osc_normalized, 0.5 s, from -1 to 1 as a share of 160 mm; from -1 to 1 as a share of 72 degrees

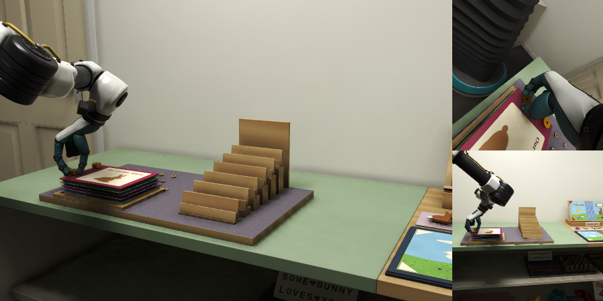R 294 -358 78, 0 0 -100, 0 100 0, 17, tips 15 31 123, 24 62 125, 6 65 124, -10 41 63, -21 39 57. Base. Camera -793 -989 400, 95 21 -23, 21 -98 -1

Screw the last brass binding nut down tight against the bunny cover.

[-0.014, -0.011, -0.001, -0.002, -0.001, -0.530, 1.00, 0.007, 0.067, -0.020, -0.004, -0.035, -0.010, -0.005, -0.046, -0.015, 0.001, -0.001, -0.025, -0.001, 0.000, -0.024, 0.000, 0.000, 0.000]
